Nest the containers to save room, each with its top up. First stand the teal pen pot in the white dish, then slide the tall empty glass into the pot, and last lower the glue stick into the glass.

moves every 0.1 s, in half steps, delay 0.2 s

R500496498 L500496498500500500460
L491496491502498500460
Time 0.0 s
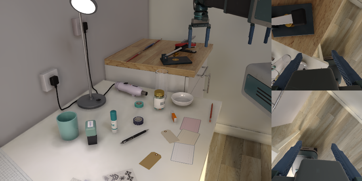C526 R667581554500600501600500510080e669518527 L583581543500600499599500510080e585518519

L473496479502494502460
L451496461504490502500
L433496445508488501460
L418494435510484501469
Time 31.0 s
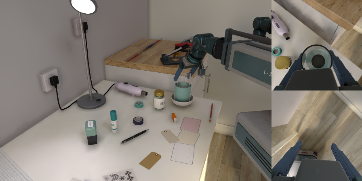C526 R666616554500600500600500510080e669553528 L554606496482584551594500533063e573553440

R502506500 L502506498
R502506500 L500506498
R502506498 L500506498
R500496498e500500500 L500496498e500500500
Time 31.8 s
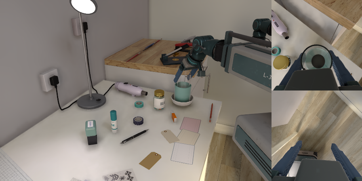C526 R667618554500600500600500510080e669555528 L554608496482584552594500533063e573555440

L502496498500500500517
hold
hold
hold
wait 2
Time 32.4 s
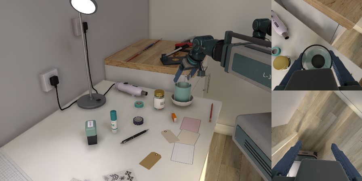C526 R666618554500600500600500510080e669555528 L554608496482584552594500533063e573555440

hold
hold
R500494500 L500494498
R500482500e500484502 L500482498e500484500
R502464498e500468500 L500464498e500468500
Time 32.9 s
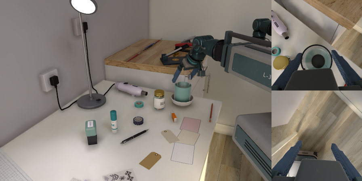C526 R667618554500600500600500510080e669555528 L554608496482584552594500533080e573555440

R502448498e500456500 L502448498e502456498
R502440498e500452500 L502440498e504452496
R500438498e500454500 L500440498e501454494
R500442498e500454500 L500444500e500454500
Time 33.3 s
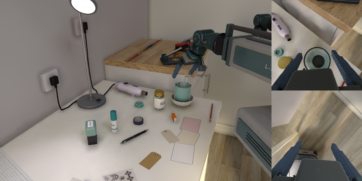C526 R667611554500600501600500510080e669549528 L554601496482583552594500533080e573549440

R500452498e500456500 L500456500e499456506
Le499474506
R500490498 L500492498
hold
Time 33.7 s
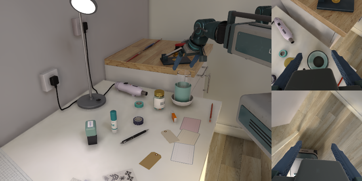C526 R667602554500600500600500510080e669540528 L554591496482584552594500533080e573540440

hold
hold
L482498488500496500464
L463500476498492498500
L439504461496486498500
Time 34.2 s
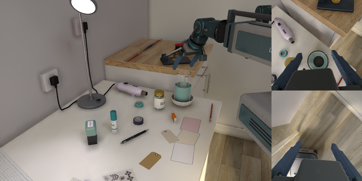C526 R667602554500600500600500510080e669539528 L554591496482584552594500533080e573539440

L422506451494482497500
L411506444494480497500
L404508441492478497500
L404508439491478495500
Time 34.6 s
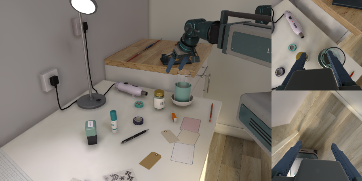C526 R667602554500600500600500510080e669539528 L540593488478586546590500543050e566539437

L404510437489476495500
L408510436489478493500
L412512436487478491500
L412514432484478488500
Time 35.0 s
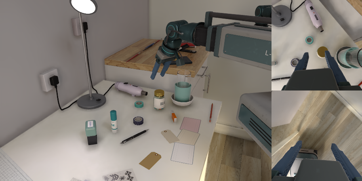C526 R666602554500600500600500510080e669539528 L520595476475590537582500557044e551539432

L413514430482478486500
L415514427482478484500
L419512425482478482500
L421512425482478480500
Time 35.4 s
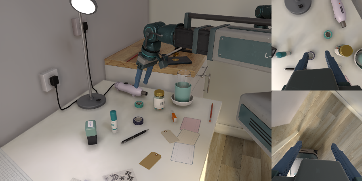C526 R666602554500600500600500510080e669539528 L501598462479595523573499569044e534539430

L423510424479478478500
L430506432482480480500
L438502439486482482500
L454498453490486485500
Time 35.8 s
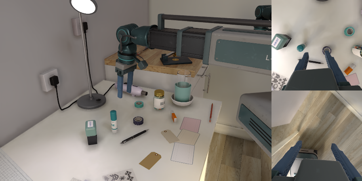C526 R666602554500600500600500510080e669539528 L485601447491599508561499579044e513539427

L470498469493490491500
L486496484
L495496493
hold
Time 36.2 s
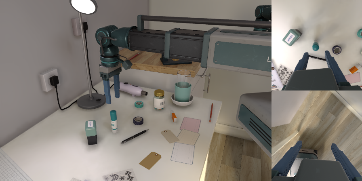C526 R666602554500600500600500510080e669539528 L476602439500600501554499584044e497539425

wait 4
L504496498
hold
hold
hold
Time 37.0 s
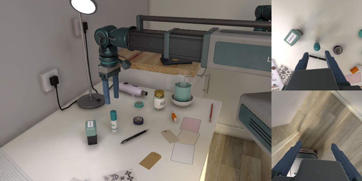C526 R666602554500600500600500510080e669539528 L476602439500600501554500584044e497539425

R502498500 L502498500
R502508500e500510502 L502506500e498510502
R502524498e500526500 L502524498e498526502
R502540498e500540500 L502540498e498540502
R502548498e500546500 L500548498e496546502
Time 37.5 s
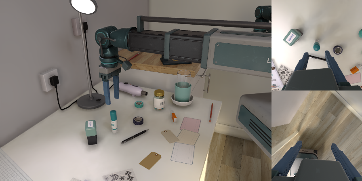C526 R666603554500600501600500510080e669539528 L476603439500600501554500584044e497539425

R502546500e500548502 L500546498e496548502
R500538498e500540500 L502538498e498540502
R500520498e500524500 L502520498e498524502
hold
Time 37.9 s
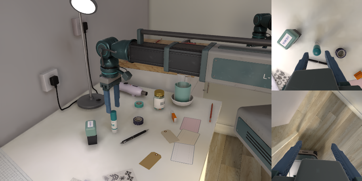C526 R667613554500600500600500510080e669549528 L476613439500600501554500584044e497549425

hold
hold
hold
L502496500500500500476
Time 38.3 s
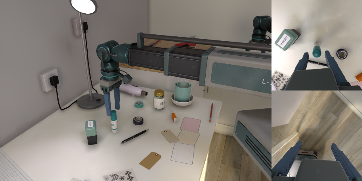C526 R666614554500600500600500510080e669552528 L476615439500600501554500584044e497552424

hold
hold
hold
hold
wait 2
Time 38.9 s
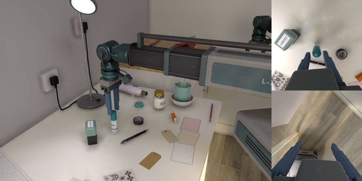C526 R666614554500600500600500510080e669552528 L476615439500600500554500584027e497552425

hold
R502496500
R502488500e500492502 L502488498e498492502
R502478498e500480500 L502478498e498480502
R502464498e500468500 L502464498e498468502
R502454498e500460500 L500452498e498460502
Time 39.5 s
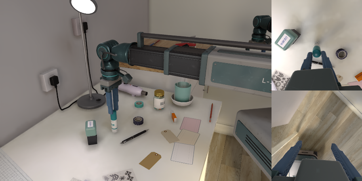C526 R666614554500600500600500510080e669551528 L476614439500600500554500584024e497551425

R502442498e500454500 L500442498e498454502
R502438498e500454500 L502436498e498454502
R502438500e500454502 L502436500e498454502
R502436500e500454502 L502436500e498454502
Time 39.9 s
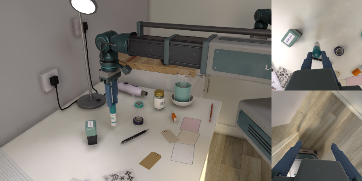C526 R666605554500600500600500510080e669543528 L476605439500600500554500584024e497543425

R502438498e500454500 L502438498e498454502
R502436498e500454500 L502436498e498454500
R500436498e500454500 L502436498e498454502
R500438498e500454500 L502438498e498454502
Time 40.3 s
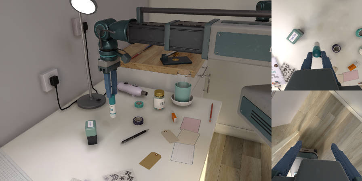C526 R667595554500600500600500510080e669533528 L476595439500600500554500584024e497533425

R502438498e500454500 L502438498e498454502
R502438498e500454500 L502436498e498454502
R502436500e500454502 L502436498e498454502
R502438500e500454502 L502436500e498454502
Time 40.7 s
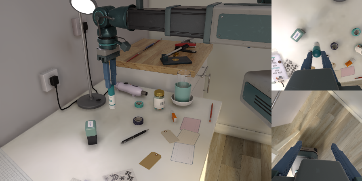C526 R666585554500600500600500510080e669523528 L476585439500600500554500584024e497523424

R502438498e500454500 L502436500e498454502
R502440498e500454500 L502440498e498454502
R502450498e500454500 L502448498e496454502
R502464498e500466500 L502462498e496466502
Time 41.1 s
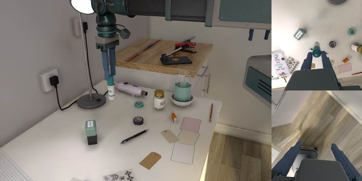C526 R666575554500600500600500510080e669513528 L476575439500600500554500584024e497513425

R502482498
hold
hold
L517498508500504500500
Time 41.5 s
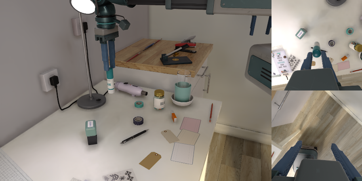C526 R666569554500600500600500510080e669506528 L476569439500600500554500584024e497506425

L537496522500508500500
L559496537500514500500
L574496550500518500500
L585496557500520500500
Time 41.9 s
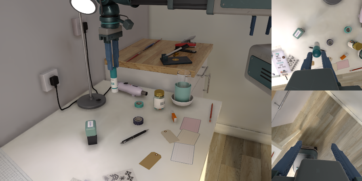C526 R666569554500600501600500510080e669506528 L480569442500600500557500582024e500506426

L592496560500522500500
L592496560500522498500
L592496560502522498500
L592496560502522500500
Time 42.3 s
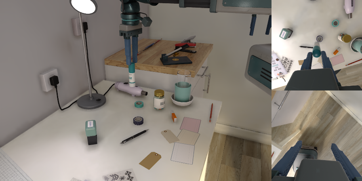C526 R666569554500600501600500510080e669506528 L498569454499600500568501573024e514506435

L592496560502522500500
L590496560500522500500
L590496560500522498500
L592496560500522498500
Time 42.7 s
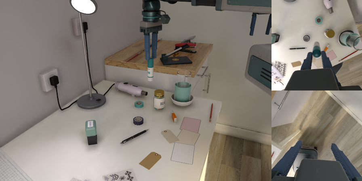C526 R667569554500600501600500510080e669506528 L517569466500600500579500561024e530506445

L592496560502522500500
L592496560502522500500
L589496558502522500500
L581496553500520498500
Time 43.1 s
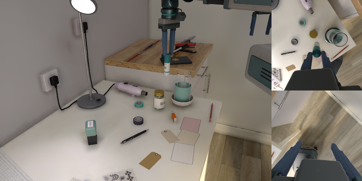C526 R667569554500600500600500510080e669506528 L536569479500600500588500548024e546506455

L570496546500516498500
L555496536500512498500
L539496524502510500500
L521496512
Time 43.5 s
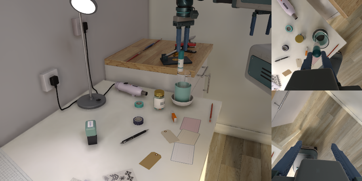C526 R667569554500600500600500510080e669506528 L552569489500600500593500536024e559506465

hold
R500496498
hold
hold
hold
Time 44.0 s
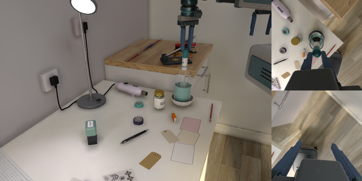C526 R667569554500600500600500510080e669506528 L555569492500600500595500533024e563506468

R500500498 L500500498
R500510498e500514502 L500510498e500514504
R502524498e500528502 L500524498e500528504
R502538498e500540502 L500538498e500540504
R502550498e500546502 L502550498e500546504
R500556498e500548502 L502556498e500548504
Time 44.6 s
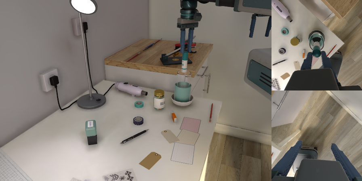C526 R667573554500600500600500510080e669509528 L555573492500600500595500533024e563509468

R500556498e500546502 L502556498e500546504
R500556498e500546502 L500556498e498546504
R500556498e500546502 L500556498e498546504
R502556498e500546502 L500558498e498546504
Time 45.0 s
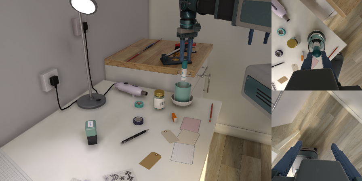C526 R667583554500600500600500510080e669519528 L555583492500600500595500533024e563519468

R502554498e500546502 L500556500e500546504
R502554500e500546502 L500554500e500546504
R500554500e500546502 L502556498e500546504
R500550498e500546502 L502550498e500546502
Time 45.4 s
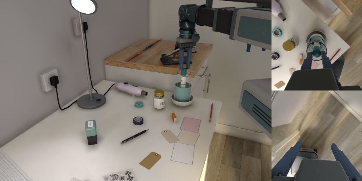C526 R667593554500600501600500510080e669529528 L555593492500600500595500533024e563529468

R500540498e500544500 L502540498e500544502
R500522498e500526500 L500522498e500526504
hold
hold
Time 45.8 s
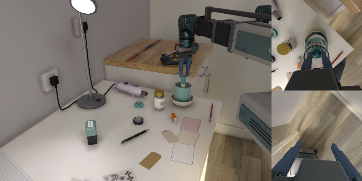C526 R667603554500600500600500510080e669539528 L555602492500600500595500533024e563539468

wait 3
R502498498 L502498498
R502500498 L502500498
R502502498 L500502500
R500504498 L500504500
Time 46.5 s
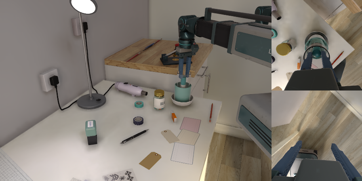C526 R667603554500600500600500510080e669540528 L555603492500600500595500533024e563540468

R500504498 L500506498
R500504498 L502504498
R500504498 L500504498
hold
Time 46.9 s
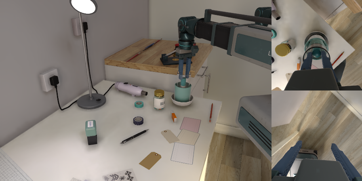C526 R667604554500600500600500510080e669541528 L555604492500600500595500533024e563541468

L500500498
hold
hold
L502498498500500500510
L502498498500500500503
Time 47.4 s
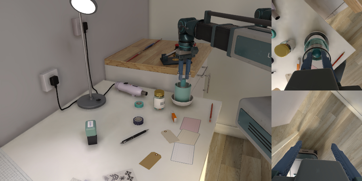C526 R666605554500600500600500510080e669542528 L555605492500600500595500533024e563542468

hold
hold
hold
hold
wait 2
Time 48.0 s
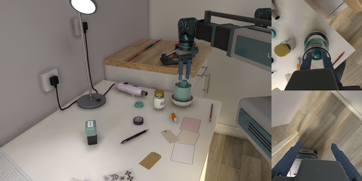C526 R666605554500600500600500510080e669542528 L555605492500600500595500533027e563542468

hold
hold
R502488500e500492502 L500488498e500492504
R502472500e500476502 L500472498e500476504
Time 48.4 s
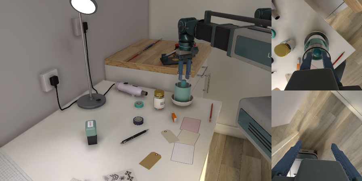C526 R666605554500600500600500510080e669542528 L555605492500600500595500533027e563542468

R502456498e500460502 L500456498e500460504
R500446498e500454500 L500446498e500454504
R500448498e500452500 L502448498e500452504
R500460498e500462502 L502460500e500462504
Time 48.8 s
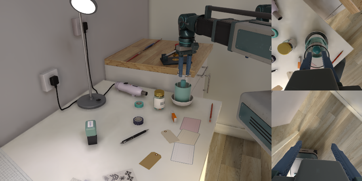C526 R667599554500600500600500510080e669538528 L555599492500600500595500533027e563538468

R500478498e500480500 L502478500e500480504
hold
L500498498
hold
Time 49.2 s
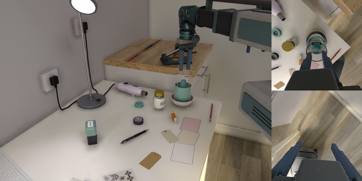C526 R667593554500600500600500510080e669530528 L555593492500600500595500533027e563530468

hold
L506496499504502504540
L514496500511502505540
R502496498 L525494503519504506540
L529490505523506507540
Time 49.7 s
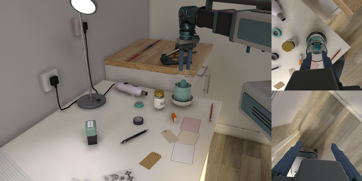C526 R666593554500600500600500510080e669530528 L556593492500600501595500532027e564530467

L533486506527508509540
L535482508529508511537
L537478508531508508500
L535476506531508508500
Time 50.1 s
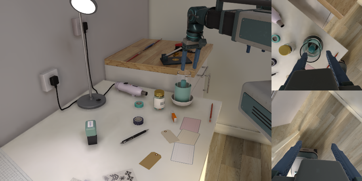C526 R667593554500600500600500510080e669530528 L561592493495598517596500529058e571530459

L535472506531508506500
L537468506531506506500
L533468506527506507500
L529470505523506505500
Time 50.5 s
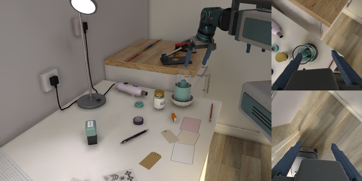C526 R667593554500600500600500510080e669530528 L569588495491592538597500523080e580530447

L523476503519506504500
L516480502512504503500
L508488501506502501500
hold
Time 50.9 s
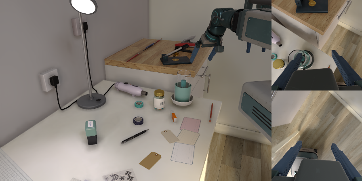C526 R667593554500600500600500510080e669530528 L575583496489584553598500519080e586530438

hold
hold
hold
hold
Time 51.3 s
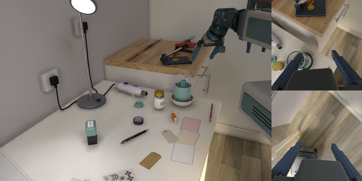C526 R667593554500600500600500510080e669530528 L576582497489582556598500518080e586530437

hold
hold
hold
hold
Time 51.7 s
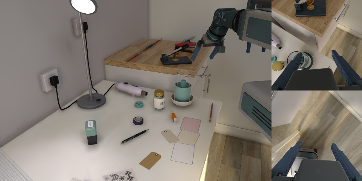C526 R667593554500600500600500510080e669530528 L576582497489582556598500518080e586530437

hold
hold
hold
hold
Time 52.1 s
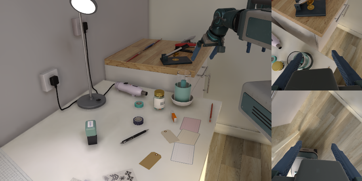C526 R667593554500600500600500510080e669530528 L576582497489582556598500518080e586530437

done
